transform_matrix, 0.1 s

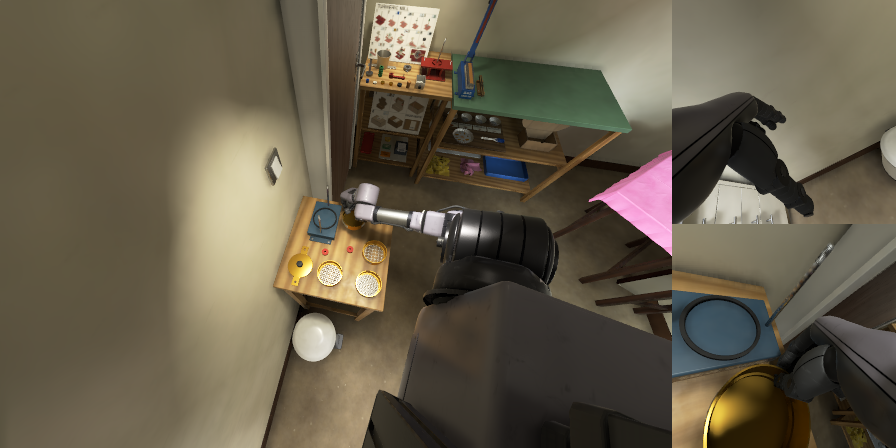R 331 -547 78, -10 6 -99, 82 -56 -11, 0, tips 15 42 123, 21 53 124, 5 51 124, -12 43 56, -28 40 51. L 170 295 165, 0 0 -100, -97 -25 0, 96, tips 15 12 123, 26 -105 124, 5 -106 125, -16 -106 122, -40 -102 103. Base. Head -67 63. Camera 184 -58 944, 17 -41 -89, -92 -39 0
right matrix: 0.562 0.822 -0.096 0.331 0.827 -0.558 0.061 -0.547 -0.003 -0.114 -0.993 0.078; gripper: 0.000; thumb: 0.015 0.042 0.123; index: 0.021 0.053 0.124; middle: 0.005 0.051 0.124; ring: -0.012 0.043 0.056; little: -0.028 0.040 0.051
left matrix: 0.245 -0.969 0.001 0.170 -0.969 -0.245 0.001 0.295 -0.001 -0.001 -1.000 0.165; gripper: 0.096; thumb: 0.015 0.012 0.123; index: 0.026 -0.105 0.124; middle: 0.005 -0.106 0.125; ring: -0.016 -0.106 0.122; little: -0.040 -0.102 0.103
base: 0.000 0.000 0.000
head: -1.171 1.106

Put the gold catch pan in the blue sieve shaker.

right matrix: 0.533 0.840 -0.102 0.334 0.846 -0.529 0.066 -0.542 0.002 -0.121 -0.993 0.081; thumb: 0.021 0.076 0.104; index: 0.020 0.035 0.116; middle: 0.005 0.035 0.114; little: -0.027 0.039 0.051
left matrix: 0.246 -0.969 0.001 0.170 -0.969 -0.246 0.002 0.295 -0.002 -0.001 -1.000 0.165
